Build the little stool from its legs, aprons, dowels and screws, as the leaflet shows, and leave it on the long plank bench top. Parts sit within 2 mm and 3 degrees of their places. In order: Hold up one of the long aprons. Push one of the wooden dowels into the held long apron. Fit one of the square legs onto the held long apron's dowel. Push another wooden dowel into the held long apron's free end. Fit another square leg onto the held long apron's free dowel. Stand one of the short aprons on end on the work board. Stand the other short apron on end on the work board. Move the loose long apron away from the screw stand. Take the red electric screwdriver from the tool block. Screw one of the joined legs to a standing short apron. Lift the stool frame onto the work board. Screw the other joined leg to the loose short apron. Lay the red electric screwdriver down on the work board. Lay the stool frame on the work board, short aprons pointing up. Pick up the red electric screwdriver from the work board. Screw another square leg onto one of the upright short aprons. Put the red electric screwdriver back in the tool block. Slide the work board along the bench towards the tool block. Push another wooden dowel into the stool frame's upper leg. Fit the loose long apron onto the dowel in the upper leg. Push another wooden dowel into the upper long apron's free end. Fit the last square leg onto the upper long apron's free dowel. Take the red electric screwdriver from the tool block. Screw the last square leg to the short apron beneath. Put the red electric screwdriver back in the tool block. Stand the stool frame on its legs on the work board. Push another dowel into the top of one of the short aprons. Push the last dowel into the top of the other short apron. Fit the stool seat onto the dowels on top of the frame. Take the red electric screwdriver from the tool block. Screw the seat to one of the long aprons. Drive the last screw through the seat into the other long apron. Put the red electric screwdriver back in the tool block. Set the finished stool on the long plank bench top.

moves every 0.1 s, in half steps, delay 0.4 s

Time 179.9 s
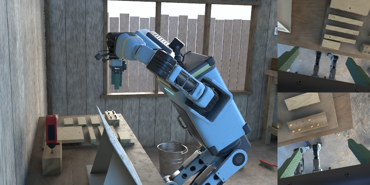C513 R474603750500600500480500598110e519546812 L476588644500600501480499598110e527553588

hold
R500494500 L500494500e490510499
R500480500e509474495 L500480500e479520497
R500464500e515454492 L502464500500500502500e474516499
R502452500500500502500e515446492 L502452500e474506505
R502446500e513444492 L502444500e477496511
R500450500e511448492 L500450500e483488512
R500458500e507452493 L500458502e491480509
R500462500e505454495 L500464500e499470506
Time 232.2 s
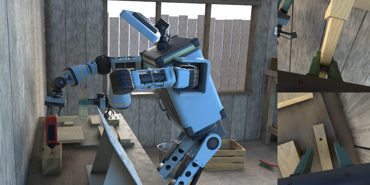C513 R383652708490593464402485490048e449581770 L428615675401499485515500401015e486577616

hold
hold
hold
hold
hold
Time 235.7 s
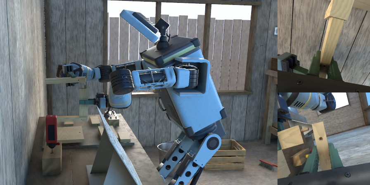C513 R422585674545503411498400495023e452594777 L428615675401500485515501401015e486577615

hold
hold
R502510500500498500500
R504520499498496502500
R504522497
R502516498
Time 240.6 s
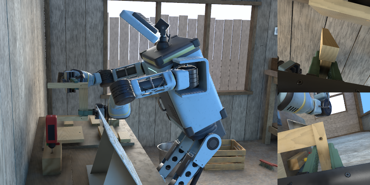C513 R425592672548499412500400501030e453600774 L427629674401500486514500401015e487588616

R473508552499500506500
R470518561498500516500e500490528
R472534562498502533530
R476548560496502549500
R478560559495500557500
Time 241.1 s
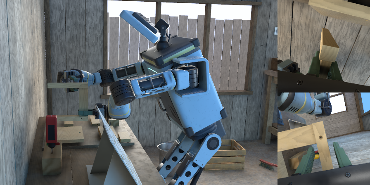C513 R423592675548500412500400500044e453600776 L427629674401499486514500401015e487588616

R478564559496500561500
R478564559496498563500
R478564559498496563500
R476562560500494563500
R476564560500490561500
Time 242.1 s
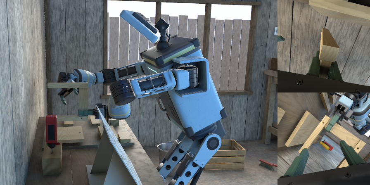C513 R409619707534535413580440507074e457602795 L427629674401499486514500401015e487588616

R481544543506486542500
R490528528504490528500
R496512513502496512500
hold
hold
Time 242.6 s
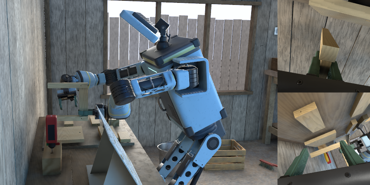C513 R403635723522554419598488518074e461604802 L427629674401499486514500401015e487588616

hold
R500520498
R499540496500502500500
R499552494
R499550496
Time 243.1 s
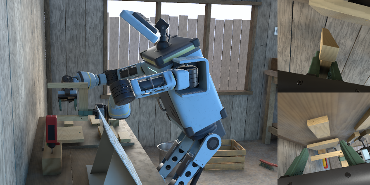C513 R402639727518558421597500522074e462604804 L427629674401499486514500401015e487588616

R502548498
R500540500
R500522500
hold
R500500500
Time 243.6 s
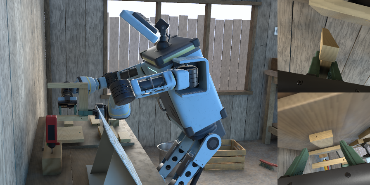C513 R402650726518558421598500522074e462608801 L427629674401499486514500401015e487588616

R500500500500500500464
hold
hold
hold
hold
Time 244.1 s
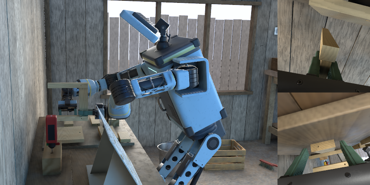C513 R402654726518558421598500522072e462610799 L427629674401499486514500401015e487588616

hold
R500472500 L506500473e520514467
R502446500504500499500 L515500444e534512439
R509432493520500499500 L521498416e549508417
R520434485538502499500e480436517 L522498408e559506411
R526442480552504499500 L519498415
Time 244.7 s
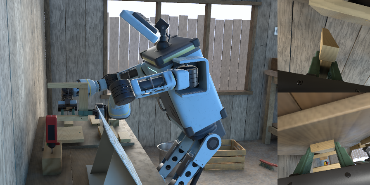C513 R402654726518558421598500522049e462610799 L427629674401499486514500401015e487588616

R528452482558504498500 L515500433
R528460482560504498500 L507500465
R526458482561506500500
R528460480561508502500 L500500498
R530462480561508504500
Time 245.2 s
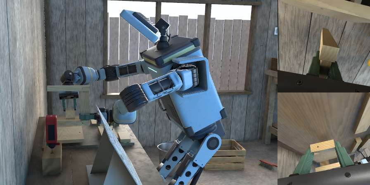C513 R406637723517579441598493519049e459597803 L432629653401499486514500401015e499590596

R533470477561506506500
R535480473562506508500 L500498500
R538490471560506508500e494446394
R540496468560508510500e505434384
R540500468558508510500e516440375
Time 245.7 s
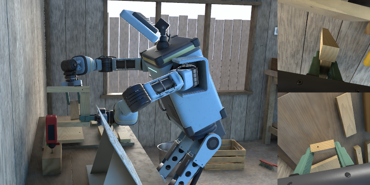C513 R414627718513599492599487506049e451581788 L433629650401499486514500401015e502589593

R538506469554506509500e525462372
R527520476539504507500e527484402
R516534486523502505500e520502435
R507536495510500503500e510512468
R502528500 L500500502
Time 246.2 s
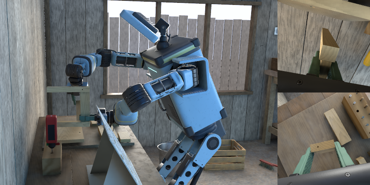C513 R424625709506589545600496494049e451566758 L433629650401499486514500401015e502589593

R500514500
hold
hold
hold
hold
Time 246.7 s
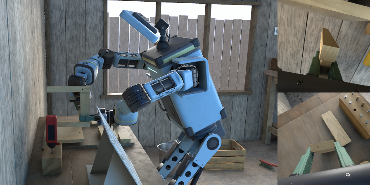C513 R427633707504581558600500492049e455566742 L433629650401499486514500401015e502589593

hold
R500500500500500500500
hold
hold
hold
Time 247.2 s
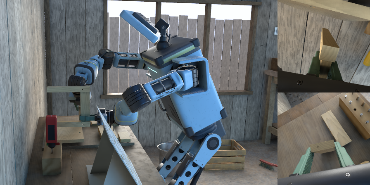C513 R427633707504581558600501492049e455566742 L433629650401499486514500401015e502589593

R500500500500500500515 L507498475
R500496500 L512498450
R499476496 L514500442e549496455
R501454490498498498500e505468495 L511500448e549504459
R506446485495490493500e509454495 L508498469e533506475
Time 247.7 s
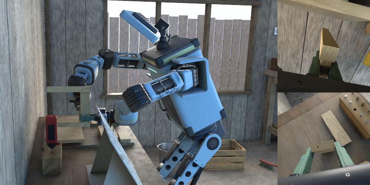C513 R427633707504581558600501492050e455566742 L433629650401499486514500401015e502589593

R514452482492480487494e508458499
R522474481487466480500
R530498480482456472500
R534512479480450470500
R536514479480448470500 L500500500
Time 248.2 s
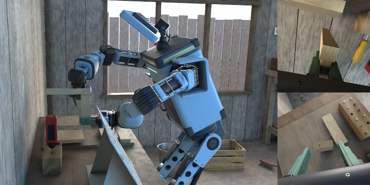C513 R428623704504582557600497497063e456560741 L436628637401499486514500401015e513588583

R538514479480446470500
R538514479480446472500
R536514479481446476500
R535514477481444476500
R536514479481444478500
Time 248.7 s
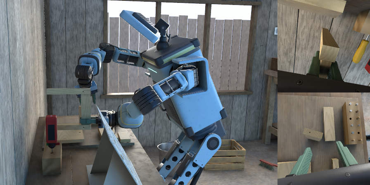C513 R436624699503590544588476542058e455557746 L436629638401499486514500401015e513589583

R536514479479444481500
R535512477480444483500e496506515
R536514479480442485500
R536512479480442487500
R536514479480442488500
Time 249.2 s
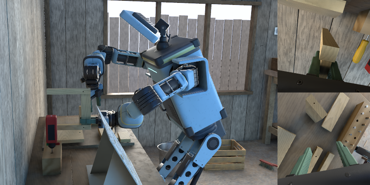C513 R447628692504596527543474586058e452561753 L436629638401499486514500401015e513589583

R535512477481442490500
R535512477481440490500
R535512477481440492500
R536512479479440497500
R536512479480440499500
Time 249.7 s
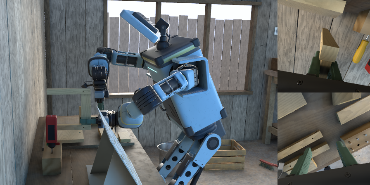C513 R457631686504599512489489599058e451565756 L436629638401499486514500401015e513588583

R536512479480440499500
R535512477480442503500e499512504
R535512477478442505500e499510504
R535512477479440507500
R536512479481440507500
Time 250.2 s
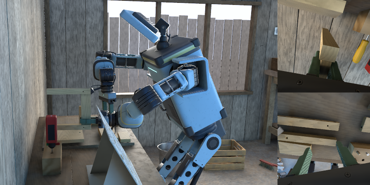C513 R466635681505600496437506577058e450570758 L436629638401499486514500401015e513588583

R536510479481442509500
R536510479479442511500
R536510479480442513500
R534510479480444513500
R530510482483454512500
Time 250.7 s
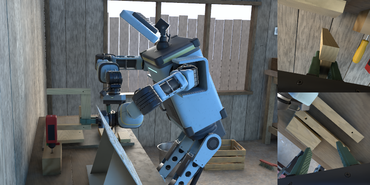C513 R474638675505598482407511536058e450573758 L436629638401499486514500401015e513589583

R522506487487466510500
R513502492493480505500
hold
hold
R500520500
